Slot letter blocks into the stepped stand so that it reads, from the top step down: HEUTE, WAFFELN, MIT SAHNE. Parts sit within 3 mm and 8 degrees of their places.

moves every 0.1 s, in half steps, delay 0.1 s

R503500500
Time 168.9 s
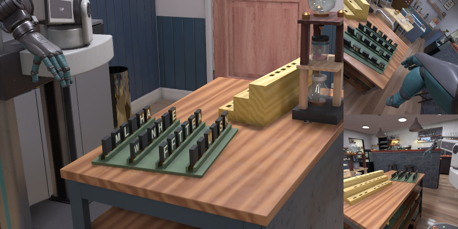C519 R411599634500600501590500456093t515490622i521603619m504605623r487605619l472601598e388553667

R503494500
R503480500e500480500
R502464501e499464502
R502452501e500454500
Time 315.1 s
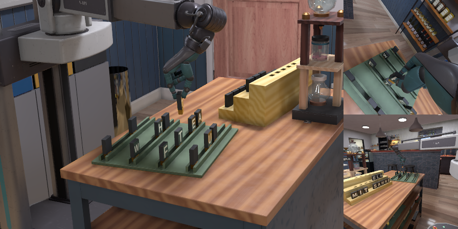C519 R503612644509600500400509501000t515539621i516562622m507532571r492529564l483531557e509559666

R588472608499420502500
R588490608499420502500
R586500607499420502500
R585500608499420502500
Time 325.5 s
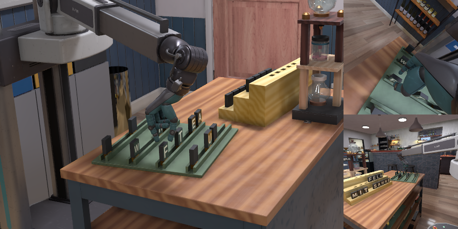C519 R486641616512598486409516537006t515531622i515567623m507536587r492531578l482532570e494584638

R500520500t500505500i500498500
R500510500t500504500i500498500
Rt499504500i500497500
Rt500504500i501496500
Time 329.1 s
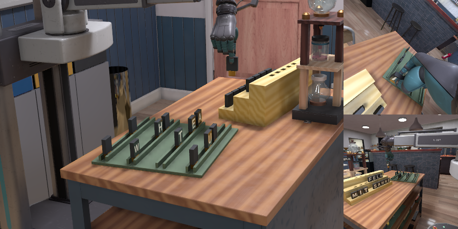C519 R547605698510599508480510403000t515539622i516561622m507532570r493529564l483531556e521553734

R584502607498432499500
R583500604500432497500
R585500606501432498500
R583500604501434498500
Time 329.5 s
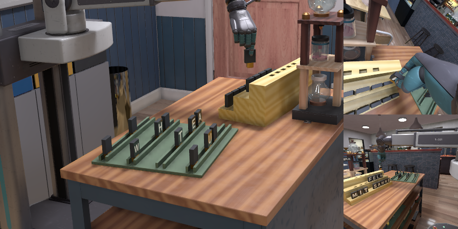C519 R564605722505599510530508405000t515539622i516561622m507532570r493529564l483531556e526554750

R580504602500436497500
R574510593500440497500
R564532579502448497500
R548556558502462497500
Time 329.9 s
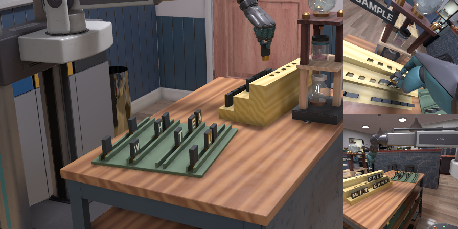C519 R580606743500600510569507428000t515539622i516562622m507532570r493529564l483531556e534556761

R529572532502476497500
R515574513501488498500
R506556502
R501532498
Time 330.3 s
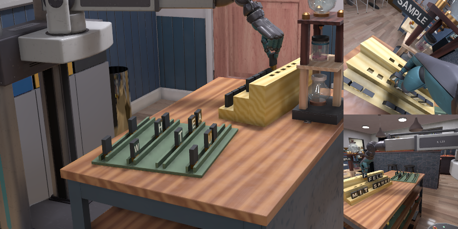C519 R585621751499600510580507440000t515539622i516562622m507532570r493529564l483531556e536568763

hold
hold
hold
hold
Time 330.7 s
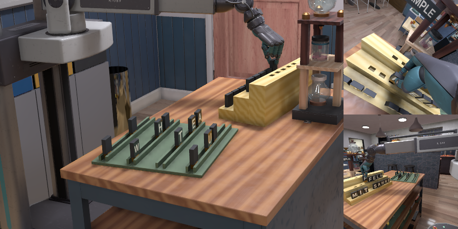C519 R585623751500599510580506440000t515539622i516562622m507532570r493529564l483531556e536570763

R500500497
R499502494
hold
R498500496
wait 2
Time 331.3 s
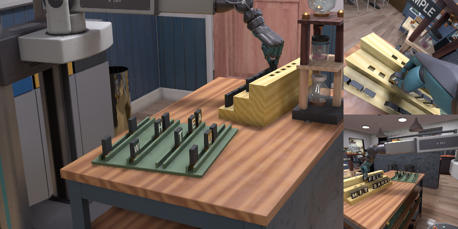C519 R585624750500599510579506440000t515539622i516562622m507532570r493529564l483531556e536570763

hold
R500502497
R498504499t501514495m500501499l500500501
R498506499
R500510500
R501512498
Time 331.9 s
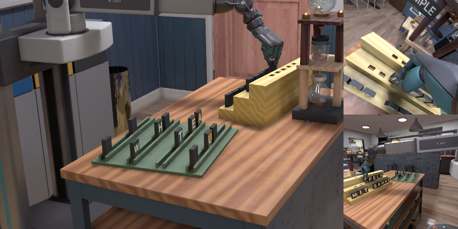C519 R585625750500599510579506440000t515539622i516562622m507533570r492529564l483531556e536571763

R500510497
R500510497
R500510497
R501512498
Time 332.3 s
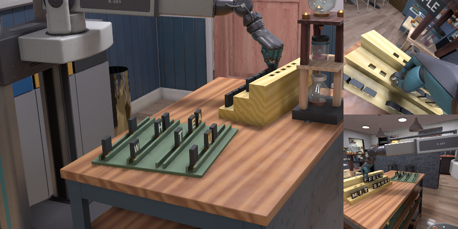C519 R585627750500599510579506440000t515539622i516562622m507533570r492529563l483531556e536573763

R500512497
R500512497
R500510497
R501508498
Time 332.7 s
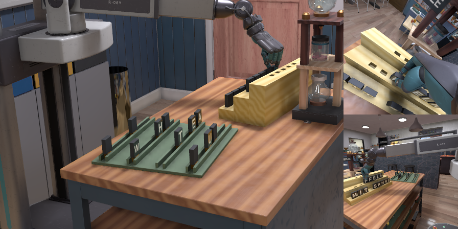C519 R585630750500599510579506440000t515539622i516562622m507533570r492529563l483531556e536575763

R500500497
hold
hold
hold
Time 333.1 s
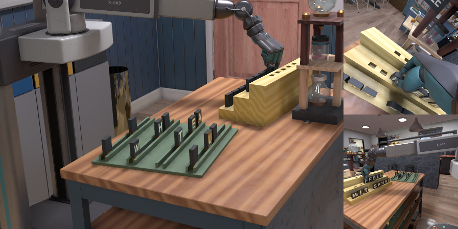C519 R585630750500599510579506440000t515539622i516562622m507533570r492529563l483531556e536575762

hold
hold
R500500500t502510496i502489497
Rt501503499i501496499r500500499
Rt500499500i500501500r500500499l501500500
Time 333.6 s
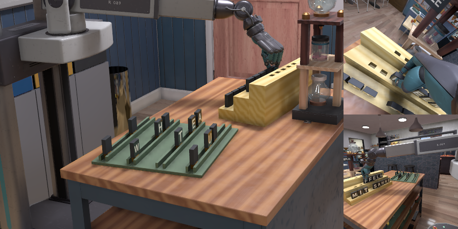C519 R585630750500599510579506440000t515538622i516562622m507533570r493529563l483531556e536575763

Rr499500500l499500500
Rt500499500r499500500l499500500
Ri500501500r500501500l500500501
Rt500497500i499503501r501500500l501500500
Rt500492500i499506501m500500504r500500503l501500504
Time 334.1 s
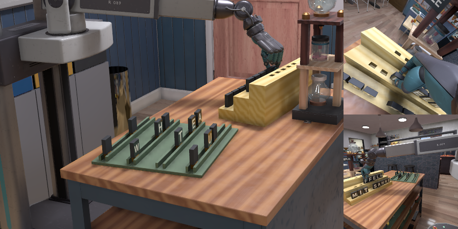C519 R585630750500599510579506440000t515537622i516564622m507533570r492529564l482531556e536575763

Ri499504501m500501505
Ri500501500m499502511r499501510l500501509
R500498497i500498500m499501506l500501506
R501490496m499501504l500500506
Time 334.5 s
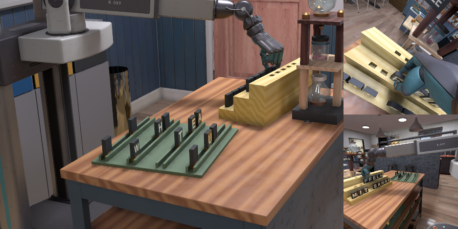C519 R585630750500599510579506440007t515529622i515568623m507534578r492530571l482531563e536575763

R501480496t500498500i500501500m500501503r500501503l500500505
R496460492500506500500t500495500i500505500r500501503l500501505
R488442486500514500500t500494500m500501503r500501503
R474446474500530500500m500502505
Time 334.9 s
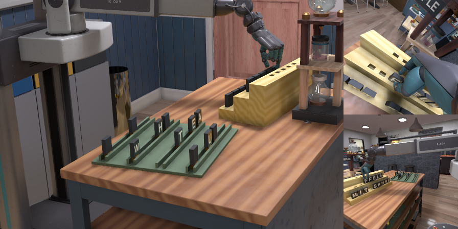C519 R584623749500599510578506437011t515526622i515570623m507535582r492531577l482531569e535568763

R458464459502548501500m500501505
R441482442500568503500l500501501
R427496430499582504500
R421500425499592504500
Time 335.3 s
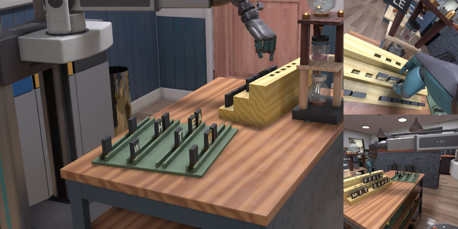C519 R574617740503599510547507412016t515523622i515572623m506536587r492531578l482532570e531564761

R417500420502596504500
R417500420502596504500
R417502420501596506500
R418502421501596506500
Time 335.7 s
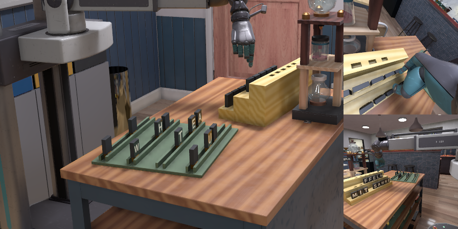C519 R557617724508599508480509402016t515523622i515572623m506536587r492531578l482533570e531563752

R417502420502598504500
R418500421502596504500
R417500420505596503500
R417502420505596503500
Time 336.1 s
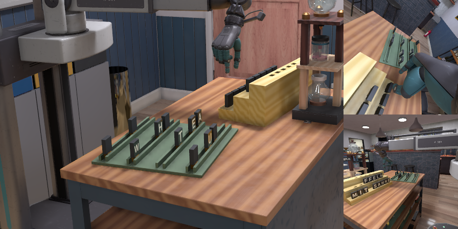C519 R540617707510599503421510439016t515523622i515572623m506536587r492531578l482533570e530563731

R417502420504596501500t500503500i500496500
R419506424502592494500t500502500i500494500
R423514429498584489500t501507499i501490499m500500498r500499498l501500499
R438536442499568494500t500502500i500499500m500501500r499500500l501500500
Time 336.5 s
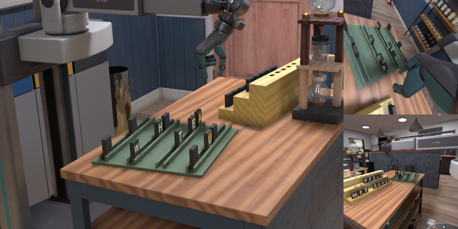C519 R523617691514599496401514503012t515525622i515567623m506536587r492531578l482533570e520563706

R455558456504554501500t500502500l500500501
R475574473508534506500m500500501l500500501
R489576485507518507500
R497556493
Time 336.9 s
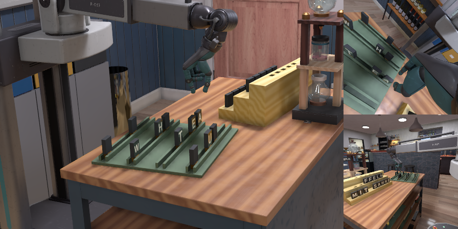C519 R514630683511599495408512537009t515527622i515567623m506537587r491531578l481532570e516576694

R500530497500502503500
hold
hold
hold
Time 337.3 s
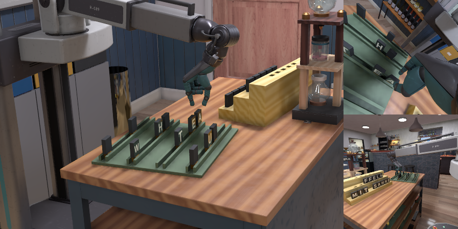C519 R514636682509599495408511539009t515527622i515567623m507536587r491531578l481532570e516579693

hold
hold
R502502501
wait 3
R501506498
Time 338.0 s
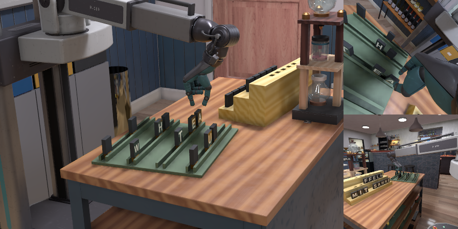C519 R514636683509599495408511538009t515527622i515567623m507536587r491531578l481532570e516580693

R501516498t500502500i500497500
R501528498t500506500i501494499
R501534498
R500530497t500505500
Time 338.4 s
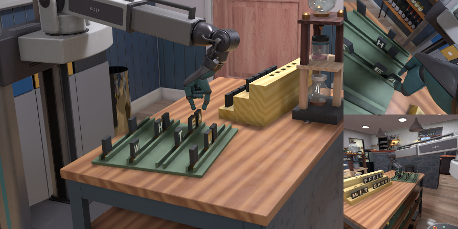C519 R514641683509599495408511538002t515532622i516562622m507536587r491531578l481532570e517584693

R500522497t500505500i500502500
R501510498
Rt500504500
Rt500505500i499503501
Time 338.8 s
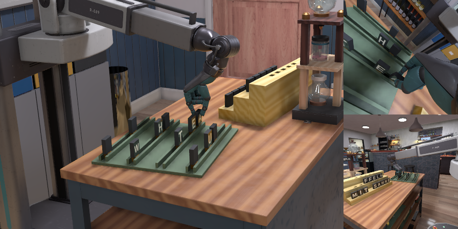C519 R514644682509599495408510538000t515537622i516564622m507536587r491531578l481532570e517587693

Rt500505500i499504501
Rt500505500i500506501
Rt500505499i500504500
Rt500506497i501493499m500499499r500500499l501500500
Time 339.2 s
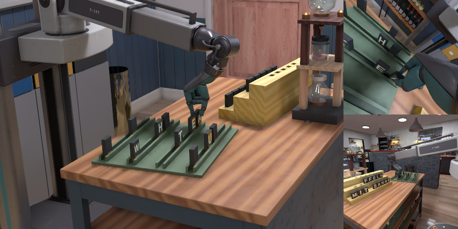C519 R514644682509599495408511538000t516539623i515570623m506537587r491531578l481532570e517586693

Rt501512495i502485498m500498496r501499496l501499497
Rt501515493i502482497l502499496
Rm500498496r500499496
Rt501517493m500498496r500499496l502500496
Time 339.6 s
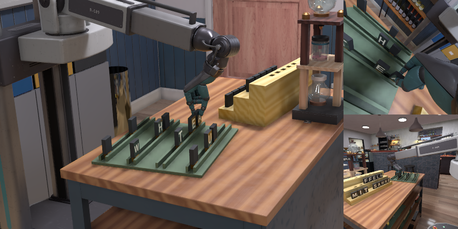C519 R514644682509599495408510538000t516540622i516563622m506536585r492531575l483531567e517587693

Rm500498496r500499496l502500496
Rm500498496r500499496l501499496
R500494500m500498496r500499496l501499496
R500486500
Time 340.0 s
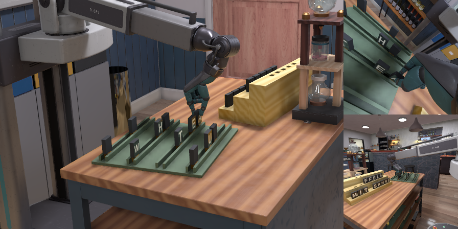C519 R514644682509599495408510538000t516540622i516563622m506535582r492529571l484530562e517586693

R502462501500498500500m500499496r500499496l500500497
R503436502500494500500
R514406512498484496500m501499496r500499496l500500498
R528390527493468493500t502517493m501499496r500500496l500501498
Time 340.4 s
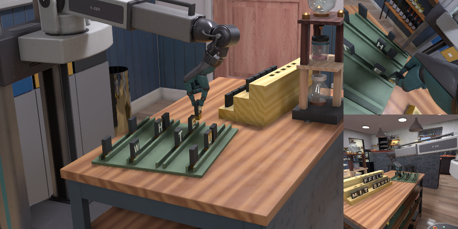C519 R515631683511599495406512533000t515540622i516563622m506534579r492528567l483530558e517575695

R547390548493446495500
R566404566496428499500m500499496
R584430578500414507500m500499496r500501498
R594458585502406514500
